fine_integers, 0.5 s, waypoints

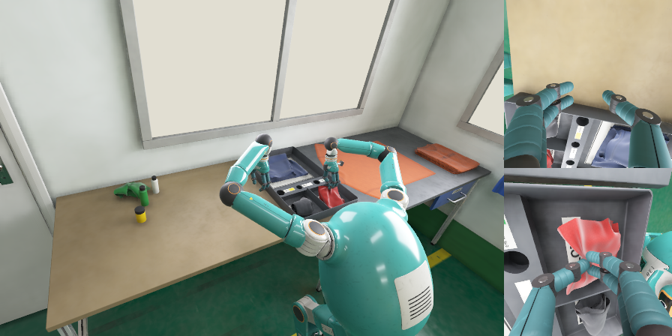R 420 -198 881, -30 0 -95, -95 2 30, 0, tips 0 -6 142, 12 5 144, -12 5 144. L 508 209 950, 0 0 -100, 98 18 0, 42, tips 0 30 146, 12 -29 147, -12 -29 147. Base. Camera -348 790 1727, 71 -44 -55, -48 -87 8
41982,-19847,88072,20369,-20685,-3145,0,0,-597,14197,1151,493,14439,-1151,541,14422,50783,20905,94993,-20059,-24145,-10,4248,0,3034,14591,1151,-2909,14715,-1152,-2939,14691,0,0,0

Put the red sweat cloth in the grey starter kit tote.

44217,-19936,85572,20081,-20306,-3652,0,0,973,13300,1152,-690,13812,-1152,-707,13811,50779,20897,95026,-19977,-24235,-27,4215,0,3052,14591,1152,-2867,14711,-1151,-2927,14689,5,11,0
